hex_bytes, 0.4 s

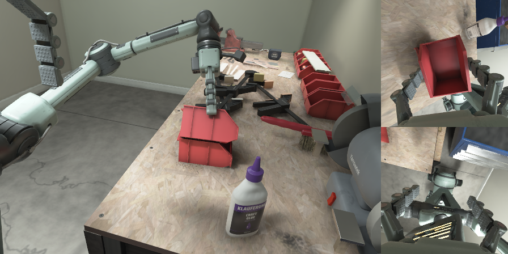R -180 125 241, 0 100 0, -25 0 -97, 116. L 73 301 588, 8 81 -58, -14 -56 -81, 103. Camera 1317, 3 50 87, 100 -6 0

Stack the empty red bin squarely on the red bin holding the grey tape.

80080080080080080000080983C7BD80C8047FB2A6
